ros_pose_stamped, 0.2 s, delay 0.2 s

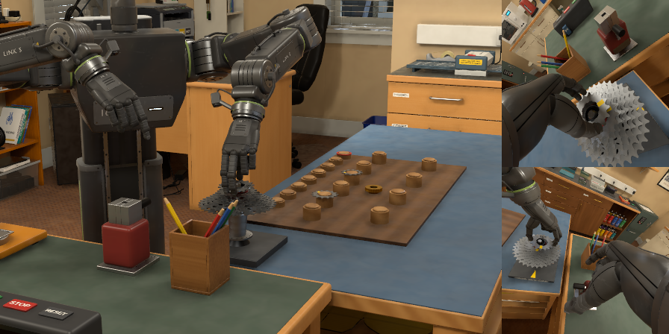R 573 -91 247, -11 27 -96, 92 39 0, 48, tips 12 -2 105, 12 80 105, 5 37 62, -8 34 55, -18 32 50. L 617 94 144, -10 8 -99, -79 60 13, 56, tips 15 -13 105, 18 -82 104, 3 -82 106, -9 -34 55, -18 -33 50. Base. Camera 1987 -366 557, -91 32 -26, 34 94 -1
right_pose: {position: {x: 0.5731, y: -0.0912, z: 0.2470}, orientation: {x: -0.547, y: -0.824, z: -0.082, w: 0.124}}
right_gripper: {position: 0.0479}
right_thumb: {thumb_x: 0.0124, thumb_y: -0.0021, thumb_z: 0.1048}
right_index: {index_x: 0.0124, index_y: 0.0802, index_z: 0.1053}
right_middle: {middle_x: 0.0053, middle_y: 0.0367, middle_z: 0.0621}
right_ring: {ring_x: -0.0079, ring_y: 0.0335, ring_z: 0.0553}
right_little: {little_x: -0.0176, little_y: 0.0325, little_z: 0.0498}
left_pose: {position: {x: 0.6171, y: 0.0938, z: 0.1440}, orientation: {x: 0.444, y: -0.894, z: -0.058, w: 0.026}}
left_gripper: {position: 0.0564}
left_thumb: {thumb_x: 0.0148, thumb_y: -0.0131, thumb_z: 0.1050}
left_index: {index_x: 0.0181, index_y: -0.0820, index_z: 0.1044}
left_middle: {middle_x: 0.0027, middle_y: -0.0821, middle_z: 0.1065}
left_ring: {ring_x: -0.0085, ring_y: -0.0343, ring_z: 0.0554}
left_little: {little_x: -0.0183, little_y: -0.0327, little_z: 0.0496}
base: {forward: 0.0000, left: 0.0000, turn_left: 0.000}

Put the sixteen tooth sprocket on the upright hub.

right_pose: {position: {x: 0.5732, y: -0.0911, z: 0.2469}, orientation: {x: -0.547, y: -0.824, z: -0.083, w: 0.124}}
right_thumb: {thumb_x: 0.0120, thumb_y: -0.0018, thumb_z: 0.1047}
right_index: {index_x: 0.0124, index_y: 0.0796, index_z: 0.1052}
right_middle: {middle_x: 0.0053, middle_y: 0.0367, middle_z: 0.0622}
right_ring: {ring_x: -0.0079, ring_y: 0.0335, ring_z: 0.0554}
right_little: {little_x: -0.0174, little_y: 0.0325, little_z: 0.0492}
left_pose: {position: {x: 0.6161, y: 0.0945, z: 0.1431}, orientation: {x: 0.444, y: -0.894, z: -0.058, w: 0.026}}
left_gripper: {position: 0.0413}
left_thumb: {thumb_x: 0.0148, thumb_y: -0.0161, thumb_z: 0.1050}
left_index: {index_x: 0.0181, index_y: -0.0810, index_z: 0.1046}
left_middle: {middle_x: 0.0026, middle_y: -0.0799, middle_z: 0.1066}
left_ring: {ring_x: -0.0085, ring_y: -0.0344, ring_z: 0.0555}
left_little: {little_x: -0.0182, little_y: -0.0327, little_z: 0.0496}
